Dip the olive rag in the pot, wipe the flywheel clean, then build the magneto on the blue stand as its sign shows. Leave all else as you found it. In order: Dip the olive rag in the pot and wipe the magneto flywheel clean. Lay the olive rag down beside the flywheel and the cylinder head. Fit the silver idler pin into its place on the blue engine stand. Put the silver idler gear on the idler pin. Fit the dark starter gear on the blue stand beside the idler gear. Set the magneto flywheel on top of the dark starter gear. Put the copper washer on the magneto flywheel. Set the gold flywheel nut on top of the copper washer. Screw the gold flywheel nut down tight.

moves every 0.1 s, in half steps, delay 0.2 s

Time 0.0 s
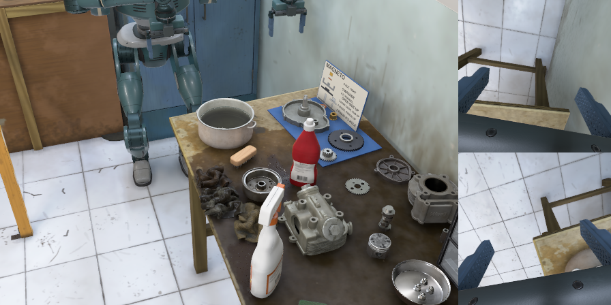C538 R449705650500600501597500526110e376660663 L555712708500600500597500525110e555663783

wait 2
B501498502
B502496504
B504493506
B505491508
B506489511
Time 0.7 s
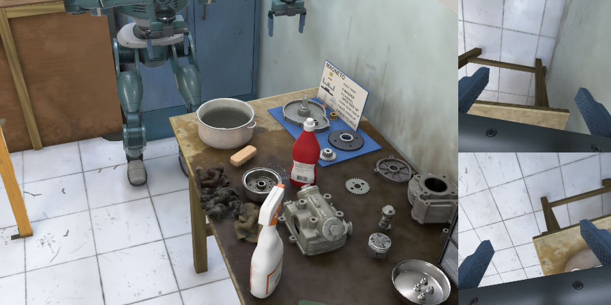C538 R449705649500600501597500526110e376660662 L555712708500600500597500525110e554663783

B507488512
B508486514
B509484516
B511482518
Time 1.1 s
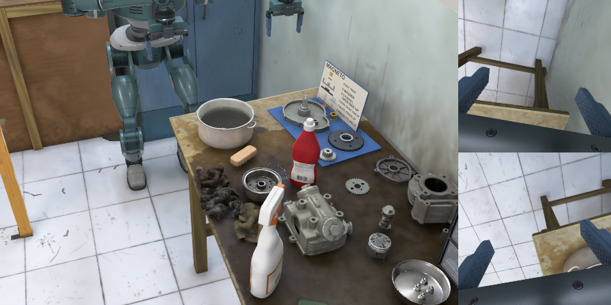C538 R449705646500600501596500530110e376660657 L552712708500600500596500529110e550663783

B512480520
B513478521
B513476523
B514474525
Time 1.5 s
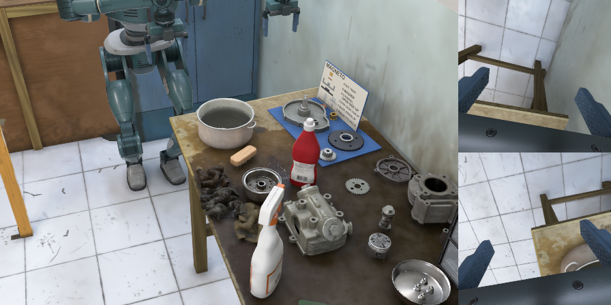C538 R449705641500600501594500535110e375660648 L549712709500600500594500534110e543663783

B515473527
B517472528
B518471529
B518469530
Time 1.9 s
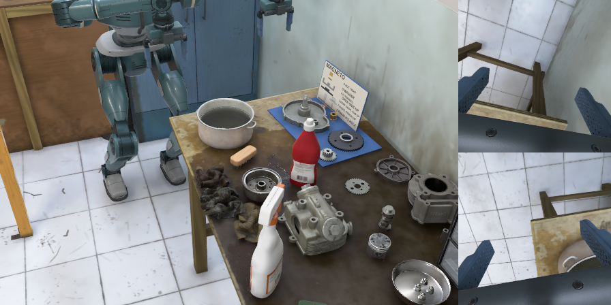C538 R449705635500600501591500541110e375660636 L544712710500600500592500540110e532663783

B519468532
B520466533
B521465534
B521464535
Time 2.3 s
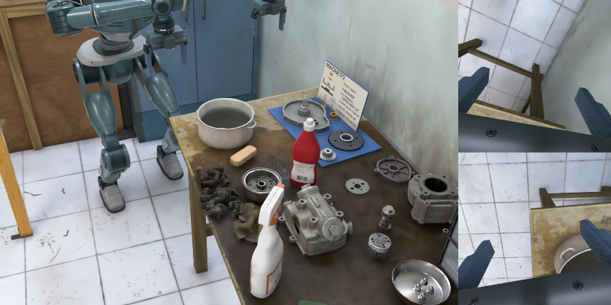C538 R450705626500600501586500550110e376660621 L537712710500600500587500549110e519663782

B521464536
B522463537
B523462538
B523461538
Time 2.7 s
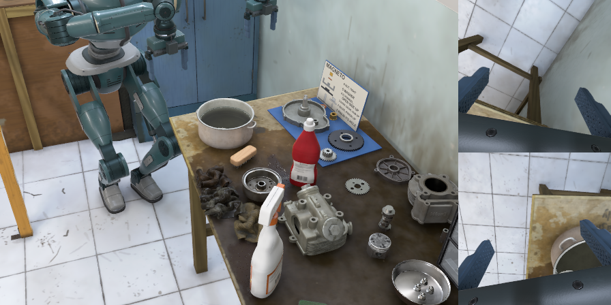C538 R452705618499600501581500558110e379660604 L531712709500600500582500557110e504663779

B523461539
B524460539
B524460539
B524460540
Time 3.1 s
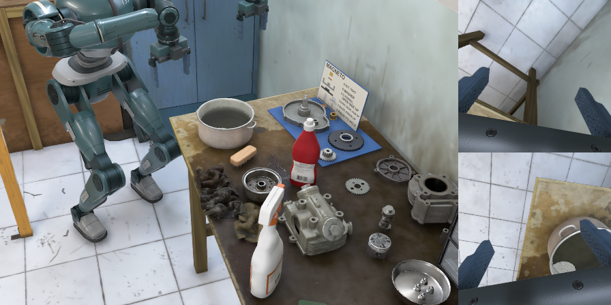C538 R456705607499600501573500568110e385660586 L522712708500600500574500567110e489663774

B524460540
B524460540
B524460539
B524460539
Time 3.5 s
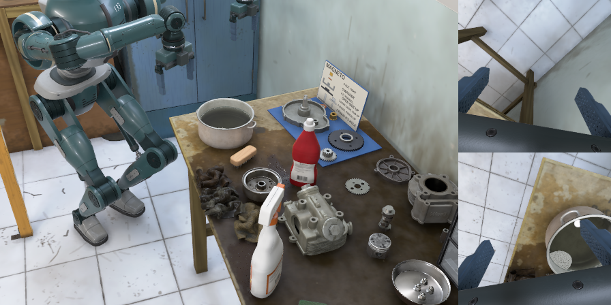C538 R460705598499600501566500575110e392660568 L515712705500600500566500575110e473663767

B524461539
B523461539
B523462538
B522462538
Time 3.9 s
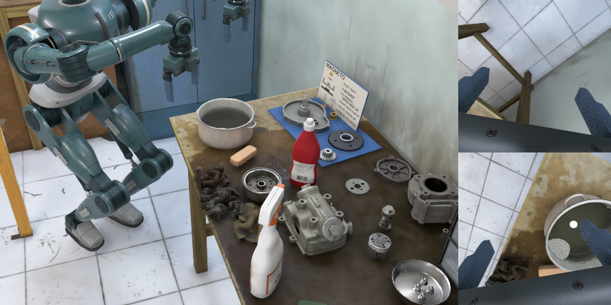C538 R467705588499600501555500583110e402660551 L507712701500600500556500583110e459663759

B522463537
B522464536
B521464535
B520465534
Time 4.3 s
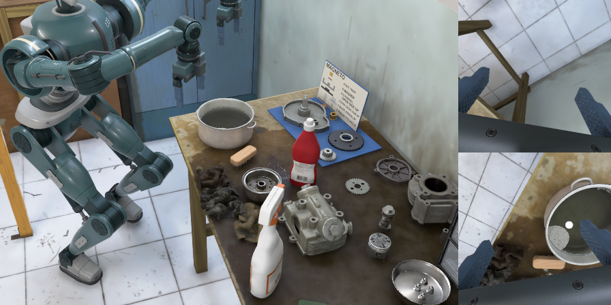C538 R472705581499600500546500589110e413660536 L501712698500600500547500588110e446663749

B519467532
B519468531
B518469531
B517471529
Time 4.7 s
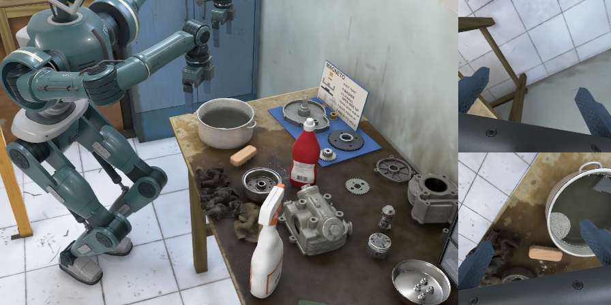C538 R480705574499600500536500593110e425660524 L495712693500600500537500593110e435663739

B517472527
B516473526
B514475525
B513477523
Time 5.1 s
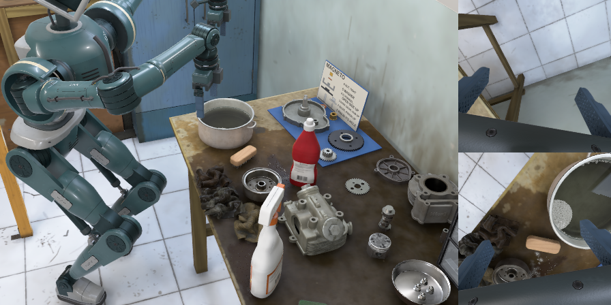C538 R486705569499600500528500596110e436660514 L491712689500600500529500596110e427663729

B512479521
B511481519
B510482517
B509484516
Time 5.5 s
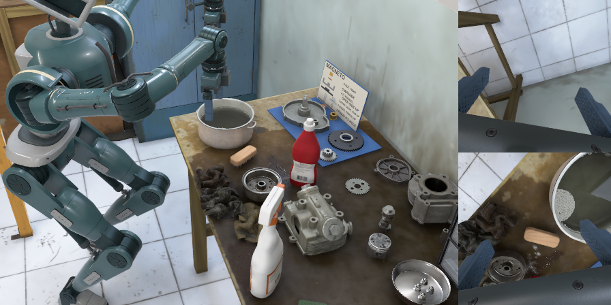C538 R491705566499600500521500598110e445660507 L487712686500600500522500598110e421663721

B508486514
B507488512
B506490510
B505492508
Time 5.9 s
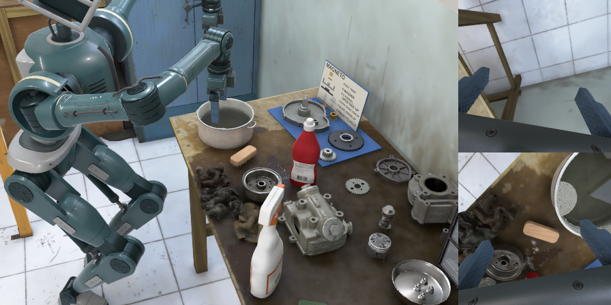C538 R494705564499600500517500599110e451660503 L485712684500600500518500598110e418663715

B503494505
B502496503
hold
hold
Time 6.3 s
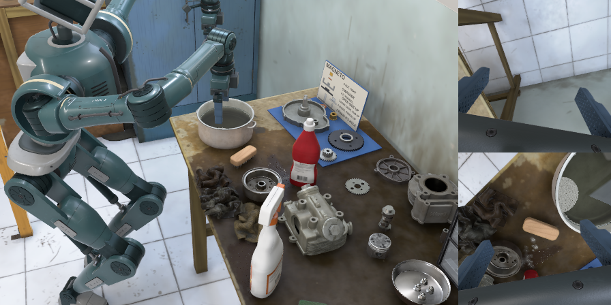C538 R496705563499600500515500599110e455660501 L485712683500600500516500599110e416663712

hold
hold
hold
R505506475500504500500
R512514447500508500500
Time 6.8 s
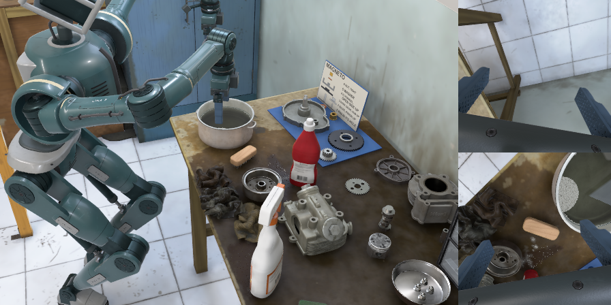C538 R496705563499600500515500599110e455660501 L485712682500600500516500599110e416663712

R518522421500510500500
R522524406500512500500
R523526397500514500500
R525528394500514500500
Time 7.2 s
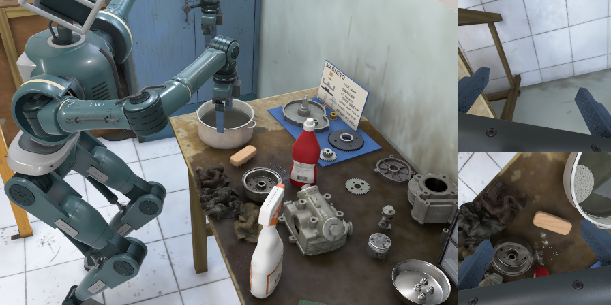C538 R498708553499600500519500598110e453662494 L485712682500600500516500599110e416663712

R525526394498514499500
R525526397498514499500
R525528397500514500500
R524530396501514498460
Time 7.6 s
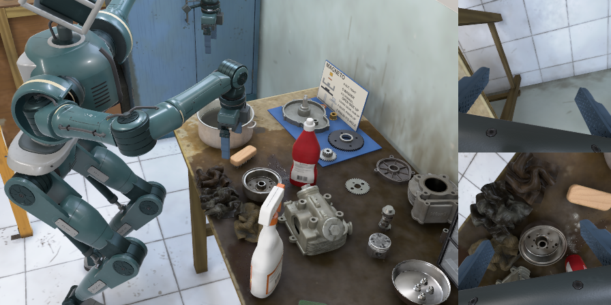C538 R503713530499600500529500596110e447666481 L485712682500600500516500599110e416663712

R522534399498508499460e476510470
R521534408498504499460
R517526431500500500468
R512520451500500500500
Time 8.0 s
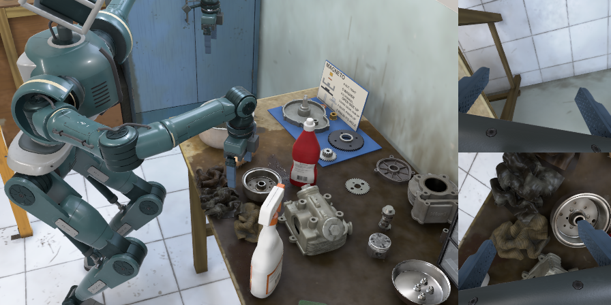C538 R508720508500600500538500593100e442670473 L485712682500600500516500599110e416663712

R507510476
R502504492
hold
hold
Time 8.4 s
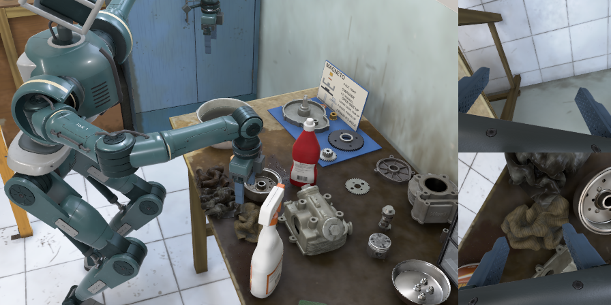C538 R511725497500600500538500592068e440672471 L485712682500600500516500599110e416663712

R510524494
R522550490
R529570487
R529572487
